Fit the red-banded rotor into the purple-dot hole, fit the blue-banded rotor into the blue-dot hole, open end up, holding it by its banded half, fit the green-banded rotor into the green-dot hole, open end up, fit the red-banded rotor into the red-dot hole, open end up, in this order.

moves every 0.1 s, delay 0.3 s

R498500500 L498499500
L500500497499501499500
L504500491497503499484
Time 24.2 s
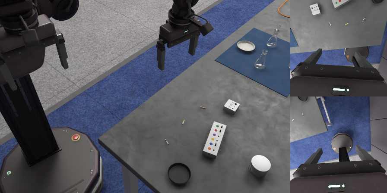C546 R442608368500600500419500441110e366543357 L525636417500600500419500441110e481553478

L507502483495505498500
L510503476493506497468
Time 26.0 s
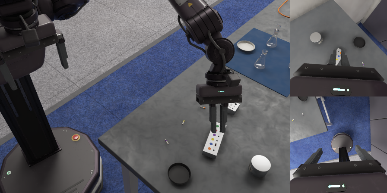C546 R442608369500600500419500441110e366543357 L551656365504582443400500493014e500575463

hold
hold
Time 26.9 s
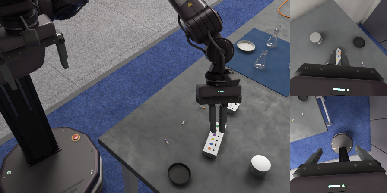C546 R442608369500600500419500441110e366543357 L551656365504582443400500493014e500575464

L502512499
L502519499
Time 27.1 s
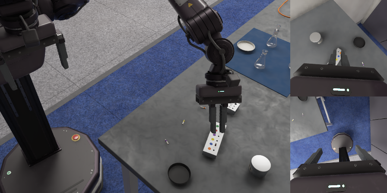C546 R442608369500600500419500441110e366543357 L551657365504582443400500493014e501576463

L501523499
L500520500
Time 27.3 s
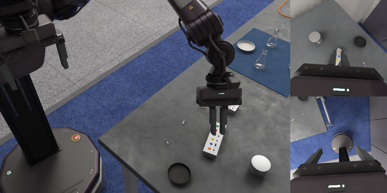C546 R442608369500600500419500441110e366543357 L551659365504582443400500494014e501576462

L500512500
L499508501
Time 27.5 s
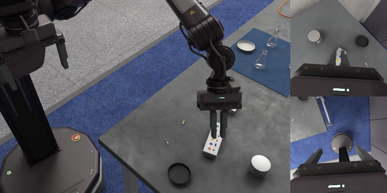C546 R442608369500600500419500441110e366543357 L552663365504582443400500494014e502578461

L498506501
L498503500
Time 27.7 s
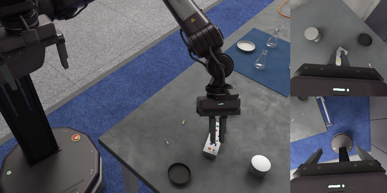C546 R442608368500600500419500441110e366543357 L553668364503582443400500494014e503580460

L499501500
L499500500500501500500
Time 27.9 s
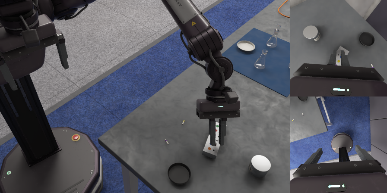C546 R442608369500600500419500441110e366543357 L553671365504582443400500494014e503581459

hold
hold
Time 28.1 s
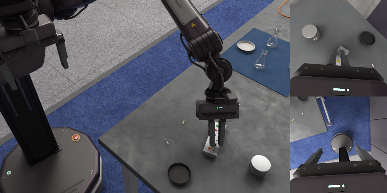C546 R442608369500600500419500441110e366543357 L553672365504582443400500494014e504582459

L498498501
hold
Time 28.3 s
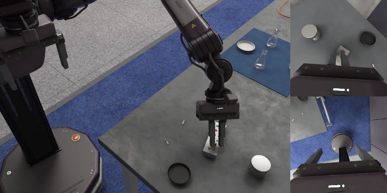C546 R442608369500600500419500441110e366543357 L553672364503582443400500494014e504582459

hold
L499499501500500500486
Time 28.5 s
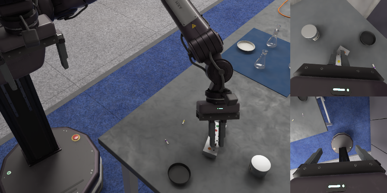C546 R442608369500600500419500441110e366543357 L553672364503582443400500495014e504582459

hold
hold
hold
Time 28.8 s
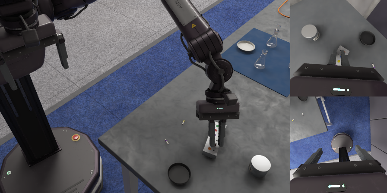C546 R442608369500600500419500441110e366543357 L553672365503582443400500495014e504582459

hold
L498499500
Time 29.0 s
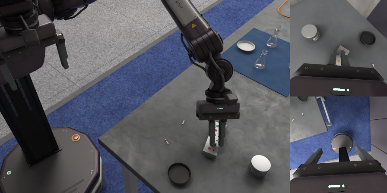C546 R442608369500600500419500441110e366543357 L553672365503582443400500495013e504582459

hold
hold
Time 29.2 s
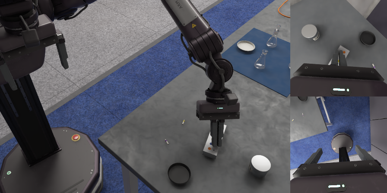C546 R442608369500600500419500441110e366543357 L553672365503582443400500495003e504582459

hold
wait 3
L498497500
